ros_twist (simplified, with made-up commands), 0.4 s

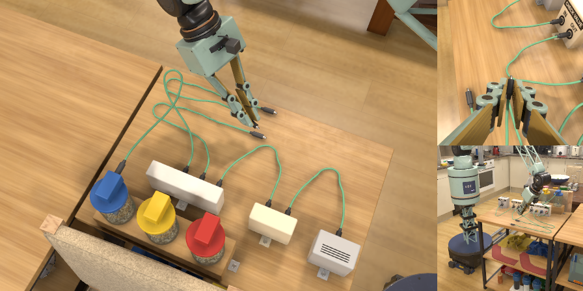R 779 141 837, -58 -7 -81, -9 100 -2, 11. Base. Camera 381 518 1795, 36 -25 -90, -63 -78 -3

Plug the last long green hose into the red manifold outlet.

twist: {linear: {x: -0.006, y: 0.074, z: 0.037}, angular: {x: -0.01, y: 0.00, z: -0.71}}
gripper: {position: 0.000}
cmd_vel: {linear: {x: 0.000, y: 0.000}, angular: {z: 0.000}}
